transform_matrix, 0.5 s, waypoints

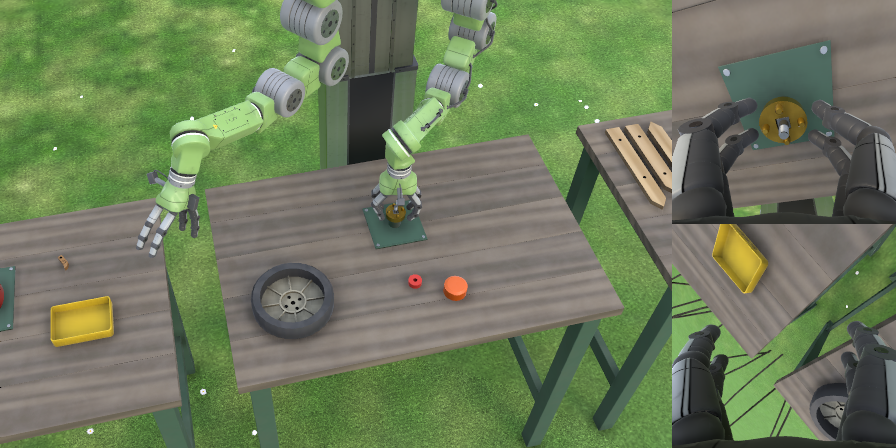R 434 -619 185, 30 -36 -88, -62 63 -47, 126, tips 18 -74 147, 18 74 147, -18 74 147, -18 -74 147. L 371 -49 57, 1 0 -100, -23 -97 0, 56, tips 18 36 146, 18 -36 146, -18 -37 146, -18 36 146. Base. Camera 1602 -488 1593, -62 14 -77, 23 97 0
right matrix: -0.725 -0.619 0.300 0.434 -0.687 0.630 -0.362 -0.619 0.035 -0.469 -0.883 0.185; gripper: 0.126; thumb: 0.018 -0.074 0.147; index: 0.018 0.074 0.147; middle: -0.018 0.074 0.147; ring: -0.018 -0.074 0.147
left matrix: 0.972 -0.233 0.011 0.371 -0.233 -0.973 -0.003 -0.049 0.012 0.001 -1.000 0.057; gripper: 0.056; thumb: 0.018 0.036 0.146; index: 0.018 -0.036 0.146; middle: -0.018 -0.037 0.146; ring: -0.018 0.036 0.146
base: 0.000 0.000 0.000

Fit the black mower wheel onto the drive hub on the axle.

right matrix: -0.725 -0.619 0.300 0.434 -0.687 0.630 -0.362 -0.619 0.035 -0.469 -0.882 0.185
left matrix: 0.920 -0.374 0.117 0.376 -0.368 -0.927 -0.071 -0.056 0.135 0.022 -0.991 0.101; index: 0.018 -0.036 0.147
